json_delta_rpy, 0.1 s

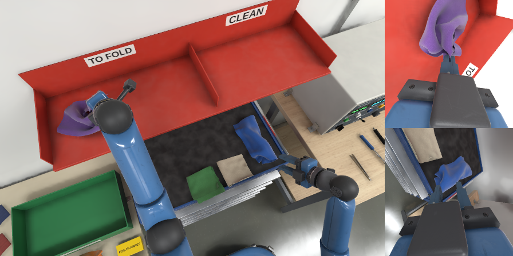R 522 -251 134, 71 24 -66, 70 -18 69, 36. L 833 287 407, 69 25 -68, 61 31 73, 2. Base. Camera 390 156 991, 42 -14 -90, -37 -93 -2

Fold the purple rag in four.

{"right": {"position": {"x": 0.1, "y": 0.8, "z": 0.3}, "rotation": {"roll": -0.1, "pitch": -0.2, "yaw": 0.0}, "grip": 0.39}, "left": {"position": {"x": -3.5, "y": -1.6, "z": 1.2}, "rotation": {"roll": 0.3, "pitch": -0.4, "yaw": -0.5}}}
